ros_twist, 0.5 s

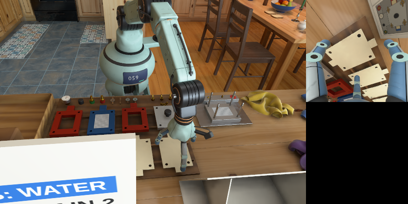R 635 -34 70, 0 1 -100, 26 -97 -1, 142, tips 0 -79 147, 68 39 147, -68 40 147. Base. Camera 1040 -329 681, -70 32 -63, 38 92 5

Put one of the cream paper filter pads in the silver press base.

twist: {linear: {x: 0.000, y: -0.004, z: -0.075}, angular: {x: 0.00, y: 0.00, z: 0.00}}
gripper: {position: 0.142}
thumb: {thumb_x: 0.000, thumb_y: 0.000, thumb_z: 0.000}
index: {index_x: 0.000, index_y: 0.000, index_z: 0.000}
middle: {middle_x: 0.000, middle_y: 0.000, middle_z: 0.000}
cmd_vel: {linear: {x: 0.000, y: 0.000}, angular: {z: 0.000}}
